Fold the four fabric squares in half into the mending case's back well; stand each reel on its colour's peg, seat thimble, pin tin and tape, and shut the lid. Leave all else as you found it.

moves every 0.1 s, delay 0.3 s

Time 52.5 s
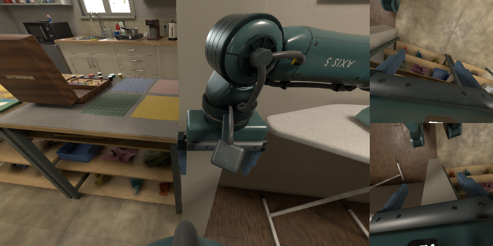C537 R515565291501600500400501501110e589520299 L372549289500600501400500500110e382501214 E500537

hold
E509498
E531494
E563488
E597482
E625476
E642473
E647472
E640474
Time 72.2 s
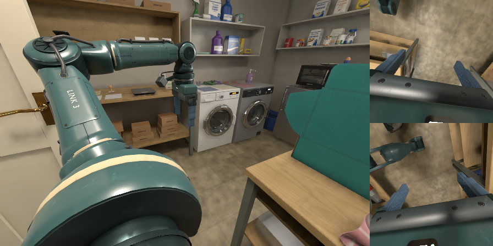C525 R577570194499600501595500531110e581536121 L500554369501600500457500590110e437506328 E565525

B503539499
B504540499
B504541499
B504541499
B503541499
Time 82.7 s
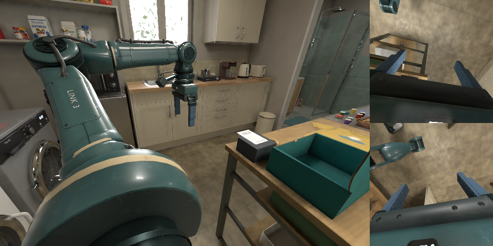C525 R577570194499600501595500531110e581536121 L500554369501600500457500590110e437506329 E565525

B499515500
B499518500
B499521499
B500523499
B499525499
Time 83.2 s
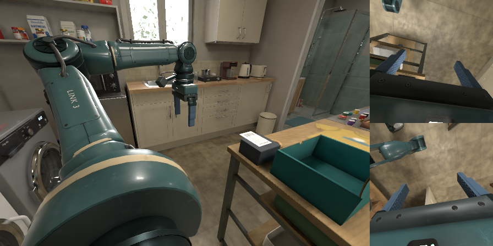C525 R577570194499600501595500531110e580536121 L500554369501600500457500590110e437506329 E565525

B499527500
B499529500
B499531500
B499533499
B499535499
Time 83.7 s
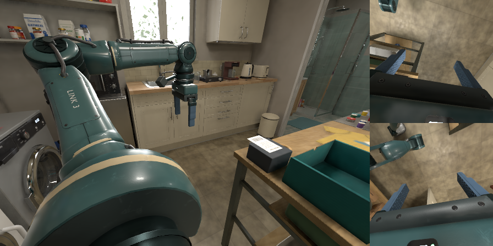C525 R577570194499600501595500531110e581536121 L500554369501600500457500590110e437506328 E565525

B499537499
B499538500
B499538500
B499539499
B499540499
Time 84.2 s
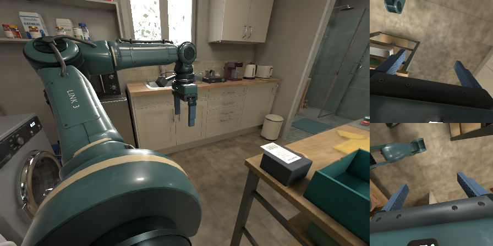C525 R577570194499600501595500531110e580536123 L500554369501600500457500590110e436506330 E565525

B499541499
B499541499
B499541499
B499540500
B498540500
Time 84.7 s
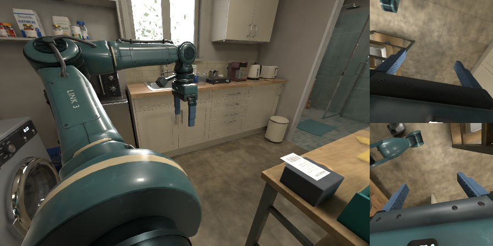C525 R577570194499600501595500531110e581536121 L500554369501600500457500590110e437506328 E565525

B498540499
B499539499
B499538499
B499537499
B499535499
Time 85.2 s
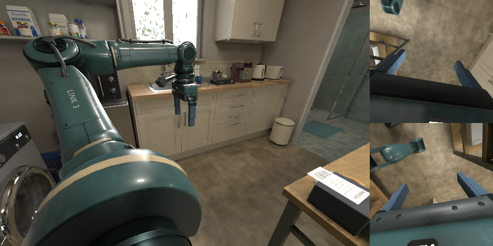C525 R577570194499600501595500531110e580536123 L500554369501600500457500590110e436506330 E565525

B499534500
B499532500
B499530500
B499528499
B499526499
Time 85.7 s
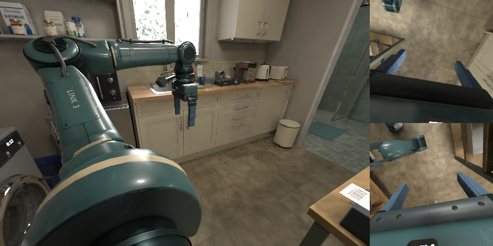C525 R577570194499600501595500531110e581536121 L500554369501600500457500590110e437506328 E565525

B500524499
B500521500
B500518500
B499515500
B499513500
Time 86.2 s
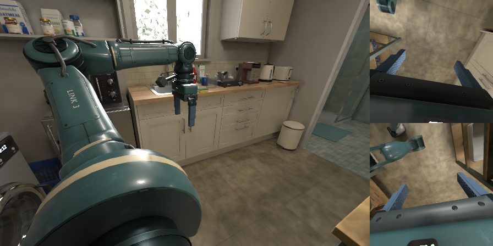C525 R577570194499600501595500531110e581536121 L500554369501600500457500590110e437506328 E565525

B499511500
B500508500
B500504500
hold
hold
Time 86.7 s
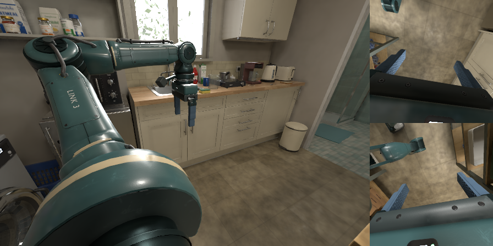C525 R577570194499600501595500531110e581536121 L500554369501600500457500590110e437506328 E565525

hold
B500501499
B500503497
B500505495
B500507492
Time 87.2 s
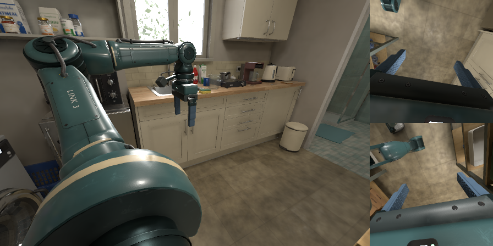C525 R577570194499600501595500531110e581536121 L500554369501600500457500590110e437506328 E565525

B500509490
B500511488
B499512486
B499514484
B500515482
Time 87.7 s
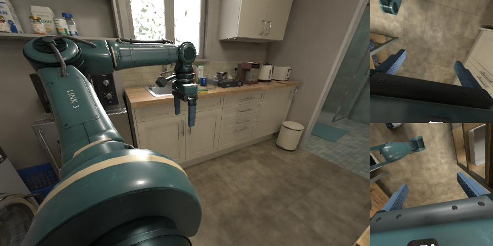C525 R577570194499600501595500531110e581536121 L500554369501600500457500590110e437506328 E565525

B500517481
B500519479
B500521477
B500523474
B499524472
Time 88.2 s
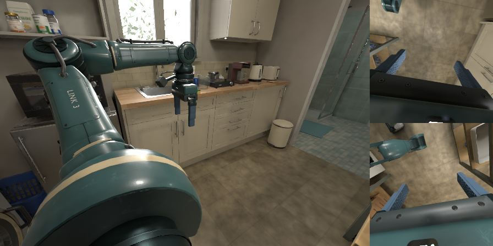C525 R577570194499600501595500531110e582536121 L500554369501600500457500590110e437506327 E565525

B499525471
B500527469
B500528468
B500530466
B500531464
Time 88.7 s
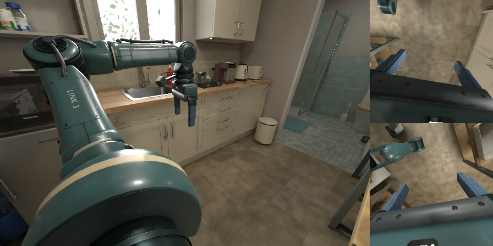C525 R577570194499600501595500531110e582536121 L500554369501600500457500590110e437506327 E565525

B500532463
B500533462
B500535461
B500536459
B500536458
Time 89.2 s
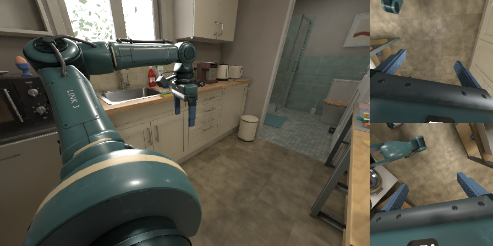C525 R577570194499600501595500531110e583536120 L500554369501600500457500590110e436506326 E565525

B500537457
B500538457
B500539456
B500540454
B501541453
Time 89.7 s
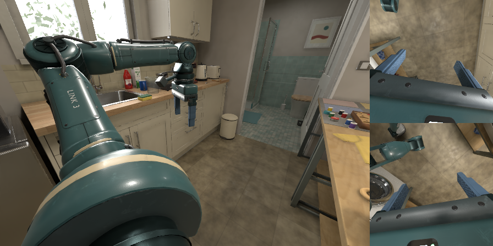C525 R577570194499600501595500531110e583536120 L500554369501600500457500590110e436506326 E565525

B501541453
B500541453
B500541453
B500541453
B500542452
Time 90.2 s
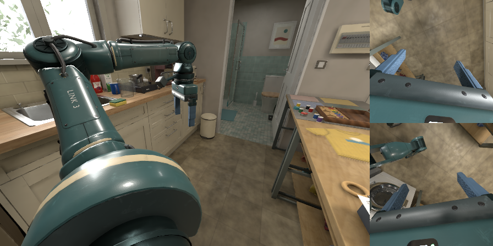C525 R577570194499600501595500531110e581536121 L500554369501600500457500590110e437506328 E565525

B500542452
B501542452
B501542452
B500542452
B500542453
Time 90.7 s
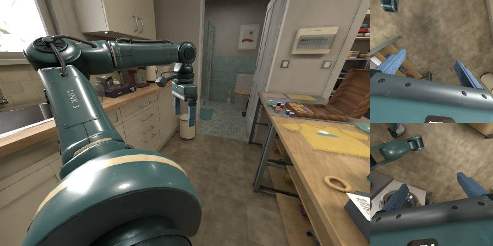C525 R577570194499600501595500531110e584536120 L500554369501600500457500590110e436506326 E565525

B500541453
B501541453
B500540454
B500540454
B500539455
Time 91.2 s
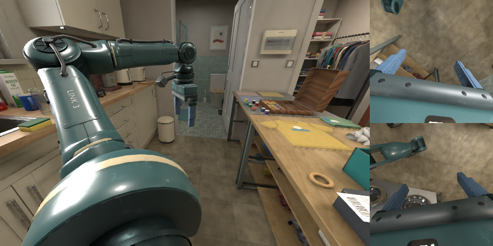C525 R577570194499600501595500531110e583536120 L500554369501600500457500590110e436506326 E565525

B501538456
B500537458
B500537458
B500536459
B500534460
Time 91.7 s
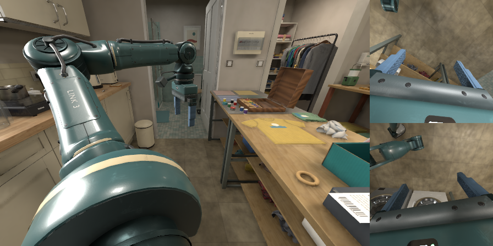C525 R577570194499600501595500531110e581536121 L500554369501600500457500590110e437506328 E565525

B500533462
B500532464
B500531465
B500530466
B500529467
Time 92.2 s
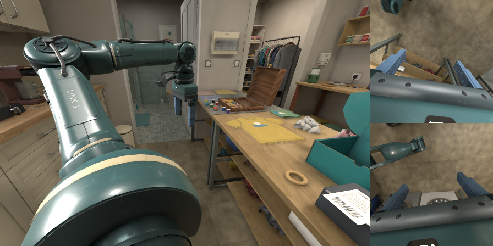C525 R577570194499600501595500531110e583536120 L500554369501600500457500590110e437506326 E565525

B500527469
B500525471
B499524473
B499522474
B500521476
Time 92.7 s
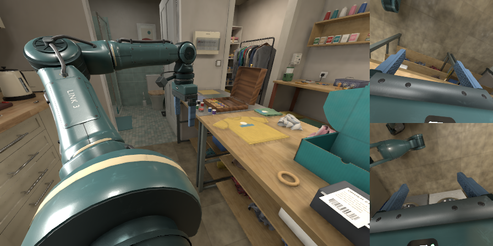C525 R577570194499600501595500531110e581536121 L500554369501600500457500590110e437506328 E565525

B500519478
B500518480
B500516482
B500514484
B499512486
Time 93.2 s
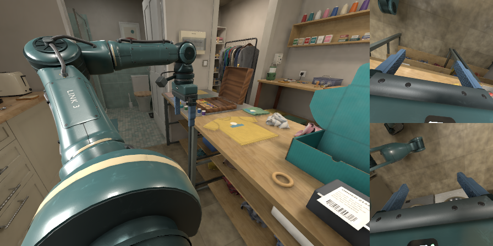C525 R577570194499600501595500531110e581536121 L500554369501600500457500590110e437506328 E565525

B499510488
B500508491
B500506493
B500505494
hold
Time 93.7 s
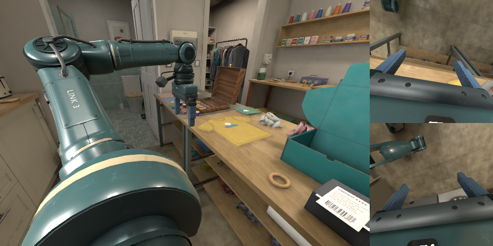C525 R577570194499600501595500531110e581536121 L500554369501600500457500590110e437506328 E565525

hold
B500501500
B500503500
B500504500
B500505500
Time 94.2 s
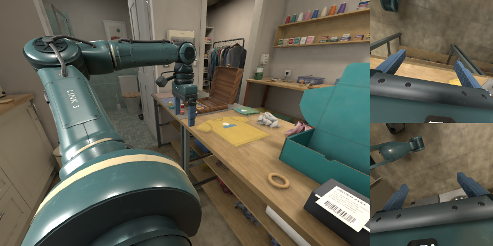C525 R577570194499600501595500531110e581536121 L500554369501600500457500590110e437506329 E565525

B500506500
B501508500
B501510500
B501511499
B500512499
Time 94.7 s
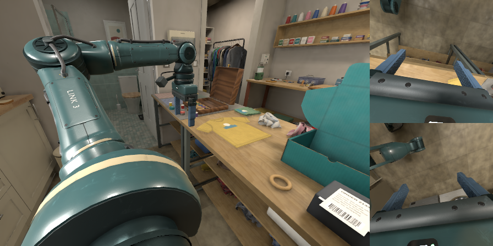C525 R577570194499600501595500531110e581536121 L500554369501600500457500590110e437506329 E565525

B500514500
B501515500
B501516500
B501517500
B501519500
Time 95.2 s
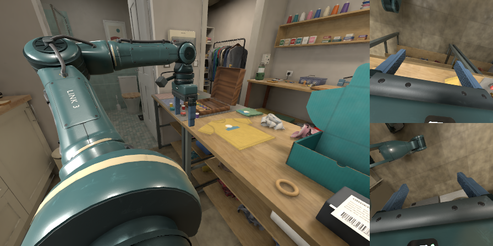C525 R577570194499600501595500531110e581536121 L500554369501600500457500590110e437506329 E565525

B501521500
B501522500
B501523500
B501524500
B501525499
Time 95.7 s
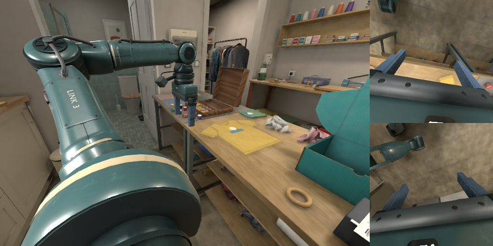C525 R577570194499600501595500531110e581536120 L500554369501600500457500590110e437506327 E565525

B501526499
B502527500
B502528500
B502530500
B501531500
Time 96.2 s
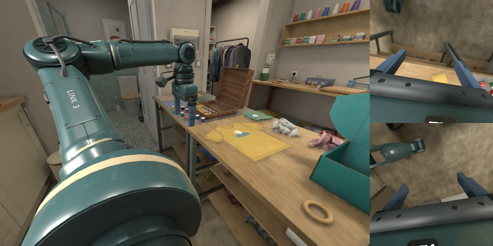C525 R577570194499600501595500531110e581536119 L500554369501600500457500590110e438506327 E565525

B501532500
B501533499
B502534499
B502534500
B502535500
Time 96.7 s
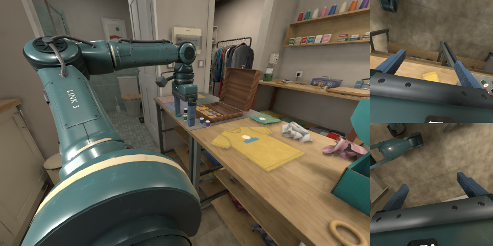C525 R577570194499600501595500531110e581536119 L500554369501600500457500590110e438506327 E565525

B502536500
B502537499
B502537499
B502538500
B502539500
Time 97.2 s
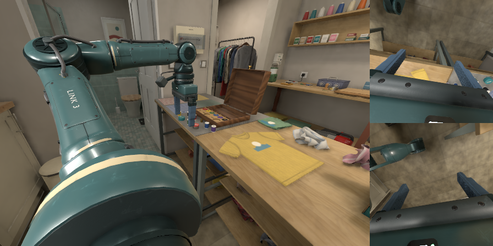C525 R577570194499600501595500531110e581536119 L500554369501600500457500590110e438506327 E565525

B502540500
B502540499
B502540499
B502540499
B502541500
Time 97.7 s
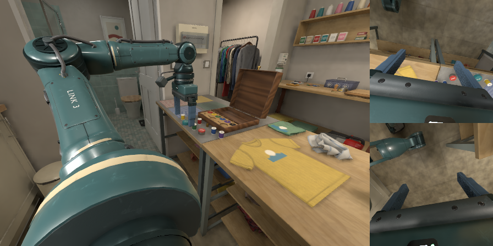C525 R577570194499600501595500531110e581536119 L500554369501600500457500590110e438506326 E565525

B502542500
B502542500
B502542500
B502542500
B502543499
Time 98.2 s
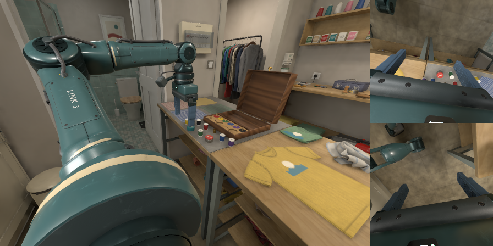C525 R577570194499600501595500531110e582536119 L500554369501600500457500590110e438506326 E565525

B502542499
B502542499
B502542500
B502543500
B502543500
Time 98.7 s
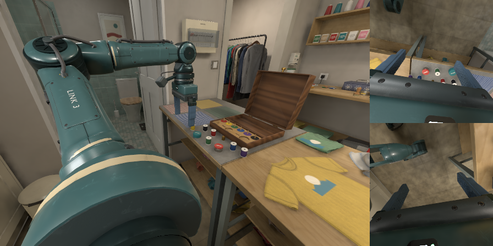C525 R577570194499600501595500531110e582536119 L500554369501600500457500590110e438506326 E565525

B502542499
B502542499
B502542500
B502541500
B502541500
